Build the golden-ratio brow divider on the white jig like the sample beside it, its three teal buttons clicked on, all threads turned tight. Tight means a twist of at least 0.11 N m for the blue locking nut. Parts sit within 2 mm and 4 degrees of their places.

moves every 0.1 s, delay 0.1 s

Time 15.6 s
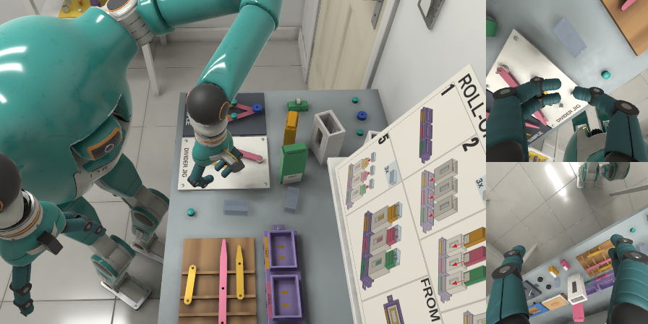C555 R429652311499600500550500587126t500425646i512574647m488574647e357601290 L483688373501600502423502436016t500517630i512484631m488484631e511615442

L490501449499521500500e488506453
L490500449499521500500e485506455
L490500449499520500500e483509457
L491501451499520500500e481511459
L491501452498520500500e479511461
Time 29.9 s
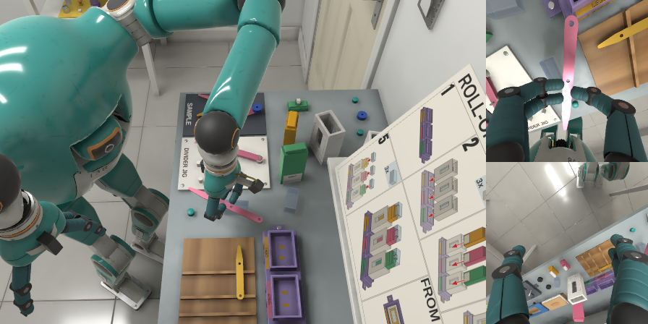C555 R429652311500600500550500587126t500425646i512574647m488574647e357601290 L490688361502600500460501408008t500513630i512488631m488488631e508616429

L501502548501463501500
L501503543501465501500
L501505539501466501500e500494536
L501509530501472501500
L501513517501481501500
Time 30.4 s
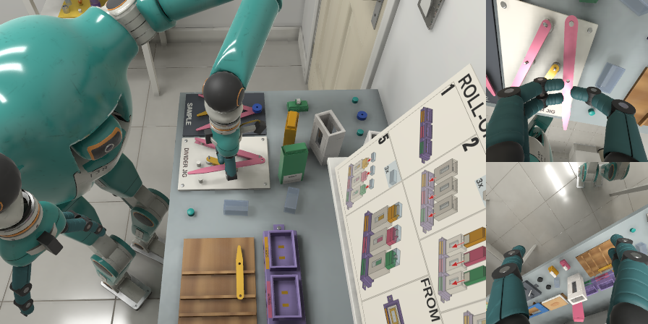C555 R429652311499600500550500587126t500425646i512574647m488574647e357601290 L490690385500600501526500403008t500513630i512488631m488488631e510611452

L501512507501489501500
L500507502
L500503500
L500501500
hold
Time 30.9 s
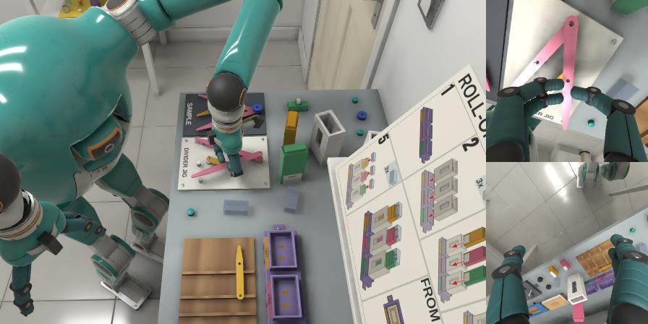C555 R429652311499600500550500587126t500425646i512574647m488574647e357601290 L490694388499600501539501408008t500513630i512488631m488488631e511613456

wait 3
L500502501499500499500
L499505501498500498500
L500505501
L500503500
L500503500
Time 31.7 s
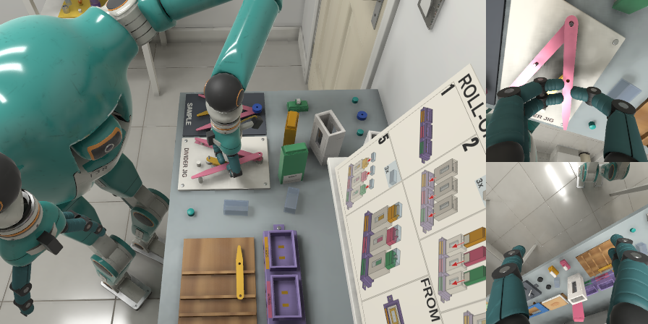C555 R429652311499600500550500587126t500425646i512574647m488574647e357601290 L490696388501600500538499408008t500513630i512488631m488488631e511613456

L500504500
L500504500
L500503500
L500503500
L500503500
